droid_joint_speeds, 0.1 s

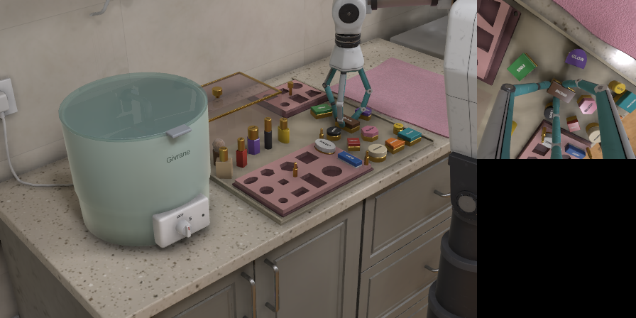R joints 56 59 -66 96 -108 86 41, 490 -300 29, 0 0 -100, -99 14 0, 29, tips 0 -21 198, 19 10 199, -18 10 198. Torso joints 435. Base. Camera -387 1062 879, 58 -63 -51, -75 -66 -4

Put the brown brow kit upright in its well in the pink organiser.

[0.10, 0.03, 0.05, 0.14, 0.07, 0.16, 0.09, 0.92, 0.000, 0.000, 0.000, 0.000, 0.000, 0.000, 0.010, -0.004, -0.009, 0.000, 0.000, 0.000, 0.00]
